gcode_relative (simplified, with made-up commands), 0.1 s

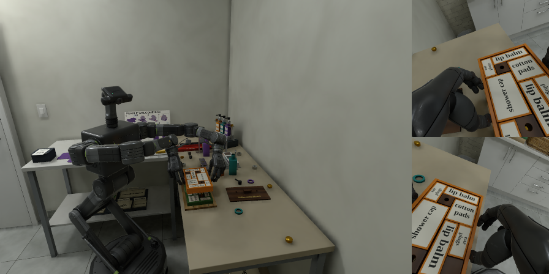R 449 44 108, 23 18 -96, 47 -88 -5, 49, tips 14 15 125, 24 79 125, 6 79 125, -10 40 66, -22 39 60. L 577 137 107, -27 -19 -94, -69 72 6, 50, tips 14 -14 124, 23 -79 125, 6 -79 125, -10 -40 66, -21 -39 60. Base. Camera 1036 -884 719, -41 85 -32, 90 43 0

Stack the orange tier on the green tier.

T1 G91 G1 X-0.2 Y0.0 Z-1.4 A0.0 B0.0 C0.0 S49.4
T1 M100 (thumb) 0.8 -0.9 -0.2
T2 G91 G1 X0.2 Y0.3 Z-1.9 A0.0 B0.0 C0.0 S50.2
